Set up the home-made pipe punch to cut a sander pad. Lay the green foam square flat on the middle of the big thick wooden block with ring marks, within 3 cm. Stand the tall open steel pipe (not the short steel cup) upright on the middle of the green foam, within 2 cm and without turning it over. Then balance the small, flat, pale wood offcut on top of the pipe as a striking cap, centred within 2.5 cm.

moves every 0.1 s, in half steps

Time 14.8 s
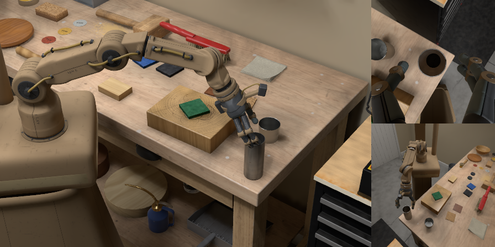C538 R530738547550587494487500401072t500456622i510542623m490543623e449684557

R499512501t500503500i500498500m500497500
R500510500t500507500i500492500m500492500
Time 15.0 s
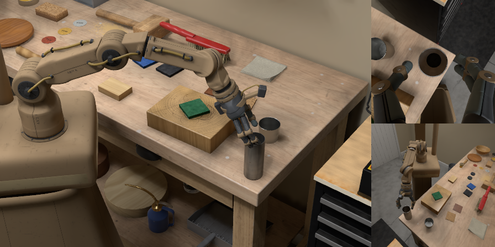C538 R530740547550587494487500401061t500463622i510538623m490538623e449684557

R500510500t500496500i500502500m500502500
R500512500t500497500
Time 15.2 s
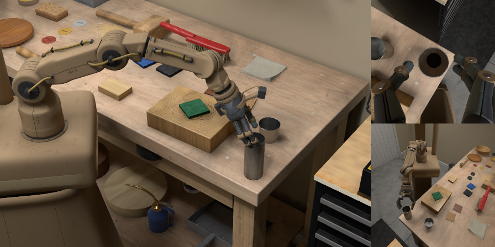C538 R530741547550587494487500401059t500463623i510536623m490536623e449684557

R501512499500502500500
R501510499
